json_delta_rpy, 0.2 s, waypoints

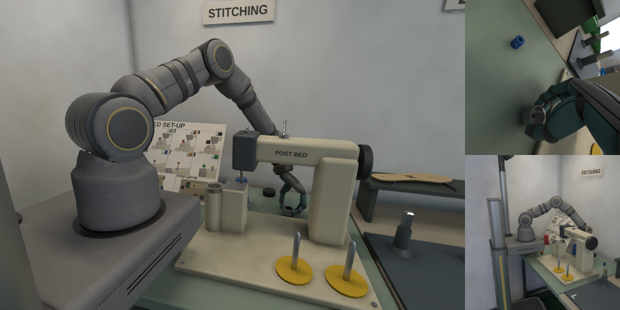R 436 -274 26, -19 19 -96, -12 -98 -17, 29, tips 13 18 104, 20 60 105, 5 59 105. Base. Camera -201 -301 367, 91 32 -27, 34 -94 2

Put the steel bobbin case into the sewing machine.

{"arm": {"position": {"x": 3.3, "y": 14.3, "z": 28.7}, "rotation": {"roll": 0.0, "pitch": 0.0, "yaw": 5.0}, "grip": 0.18, "thumb": {"thumb_x": 0.1, "thumb_y": 5.1, "thumb_z": -0.9}, "index": {"index_x": -0.3, "index_y": -2.6, "index_z": -0.6}, "middle": {"middle_x": 0.0, "middle_y": -3.0, "middle_z": -0.9}}}
